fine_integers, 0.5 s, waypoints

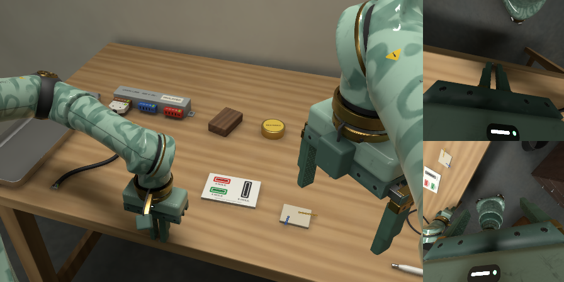R 502 -154 314, 0 0 -100, 0 -100 0, 110. L 396 156 12, 0 0 -100, -64 77 0, 11. Camera 189 -368 692, 41 66 -63, 85 -53 0
50223,-15364,31400,31415,6,-24,11000,39589,15574,1204,-10631,29541,67,1119

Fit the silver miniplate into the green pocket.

50228,-15351,31401,31412,6,-15,11000,39610,15109,1259,-10699,29535,134,1089
